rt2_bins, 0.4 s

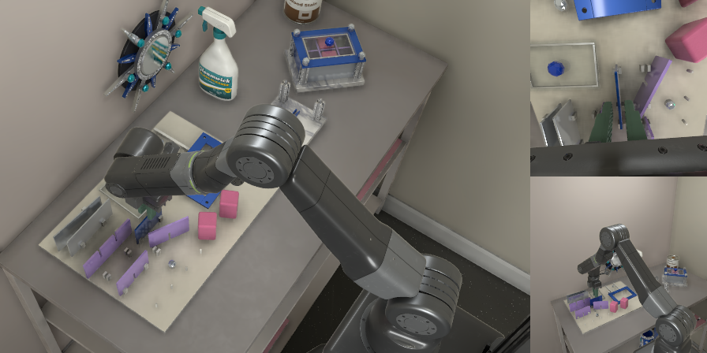R 655 84 98, 0 1 -100, -100 -2 0, 15. Base. Camera 78 642 1445, 26 -49 -83, -82 -57 8

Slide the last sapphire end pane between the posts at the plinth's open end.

0 128 128 107 128 128 129 220 128 128 128
